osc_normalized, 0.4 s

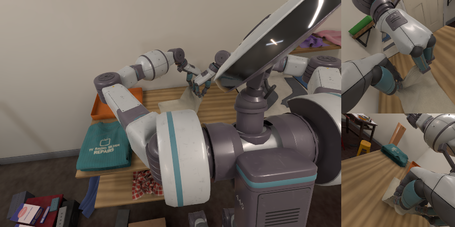R 666 -20 954, 1 5 -100, -11 99 5, 0, tips 21 44 153, 29 63 154, 8 63 156. L 770 3 948, 0 3 -100, -10 99 3, 0, tips 22 -49 153, 30 -66 155, 7 -61 153. Base. Camera -178 213 1660, 71 -3 -71, -11 -99 -6

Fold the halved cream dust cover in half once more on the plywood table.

[-0.004, -0.012, -0.020, -0.003, 0.019, 0.000, 1.00, 0.000, 0.000, 0.000, 0.000, 0.000, 0.000, 0.000, 0.000, 0.000, -0.018, 0.004, -0.123, 0.000, 0.000, 0.000, 1.00, 0.000, 0.000, 0.000, 0.000, 0.000, 0.000, 0.000, 0.000, 0.000, 0.000, 0.000, 0.000]
